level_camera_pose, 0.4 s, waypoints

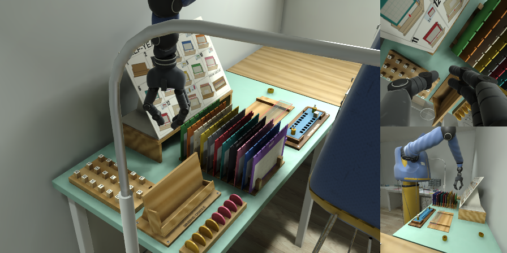R -67 661 1024, 0 100 -2, 99 -1 -11, 20, tips 0 -22 176, 15 20 178, -15 20 178. Base. Camera 856, 0 56 83, 100 0 0
R483665506500600498599499489020t500500500i500500500m500500500 B500500500

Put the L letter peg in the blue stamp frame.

R460676494501600499588500548020
